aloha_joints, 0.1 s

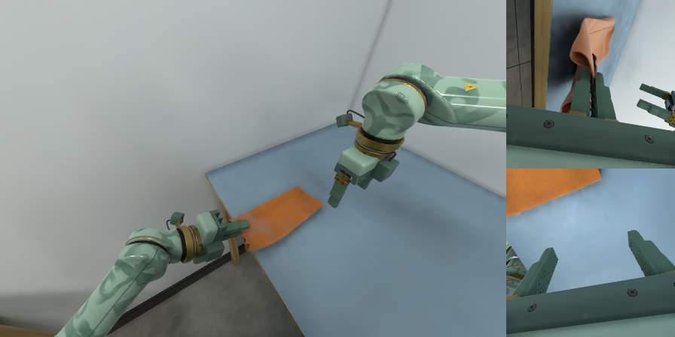R joints 122 54 -105 119 -111 104 2, 439 -233 977, -1 0 -100, 48 -88 0, 90. L joints 16 24 -32 131 60 -64 -88, 421 8 881, 45 -80 -41, 20 -36 91, 4. Torso joints 258. Base. Head -3 43. Camera 183 -4 1298, 73 -4 -68, -5 -100 0
[0.272, 0.425, -0.556, 2.291, 1.048, -1.121, -1.539, 0.04, 2.128, 0.936, -1.839, 2.079, -1.933, 1.810, 0.044, 0.81, 0.258, 0.000, 0.000, 0.000, -0.053, 0.750]

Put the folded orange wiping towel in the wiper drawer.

[0.366, 0.400, -0.593, 2.313, 1.058, -1.306, -1.370, 0.04, 2.128, 0.936, -1.840, 2.078, -1.933, 1.810, 0.043, 0.81, 0.258, 0.000, 0.000, 0.000, -0.056, 0.750]
